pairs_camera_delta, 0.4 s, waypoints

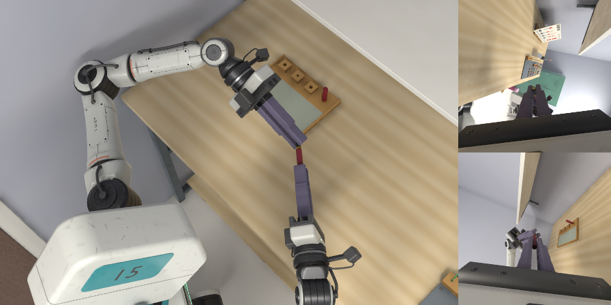R 151 43 1265, -4 -88 46, 31 43 85, 12. L 148 -27 1301, 66 75 -5, 43 -43 -79, 9. Camera 1404, -8 -46 -89

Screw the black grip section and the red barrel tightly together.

R: position x=+0 y=+0 z=-1 rotation rx=+0.4 ry=+0.3 rz=-0.2 grip=+15 | L: position x=+0 y=-1 z=+0 rotation rx=+0.1 ry=+0.0 rz=-0.1 grip=-9
